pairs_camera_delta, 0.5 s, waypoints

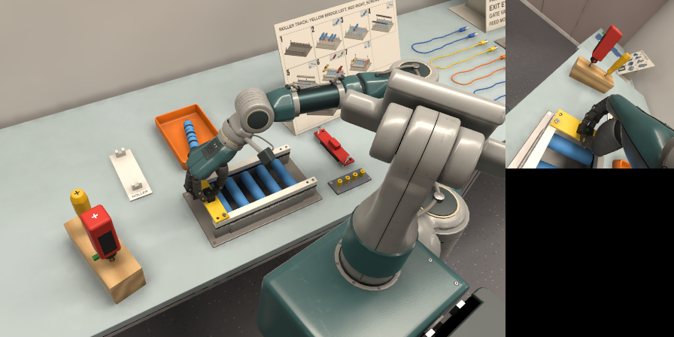R -100 53 981, -7 66 75, -90 27 -33, 13, tips 15 30 124, 24 58 126, 6 59 125, -10 43 56, -22 42 51. Base. Camera 865, 6 -66 -75

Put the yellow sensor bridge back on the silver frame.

position x=-1 y=+1 z=-2 grip=-13 thumb thumb_x=+2 thumb_y=+15 thumb_z=-4 index index_x=-2 index_y=-9 index_z=-3 middle middle_x=+0 middle_y=-6 middle_z=-3 ring ring_x=+0 ring_y=+0 ring_z=+0 little little_x=+1 little_y=+0 little_z=+0 | base forward=+0 left=+0 turn_left=+0.0
